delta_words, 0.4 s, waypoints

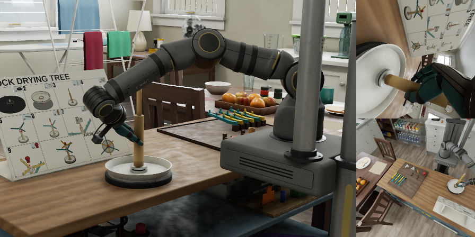R -106 385 1471, 69 67 27, -36 0 93, 27, tips 13 19 105, 18 58 106, 3 59 105. Base. Camera 495, 0 21 98, 100 -2 0

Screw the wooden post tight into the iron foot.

R right 2 up 1 near 2 ccw 45 open 11t500495500i500507499m500506500 B500500500
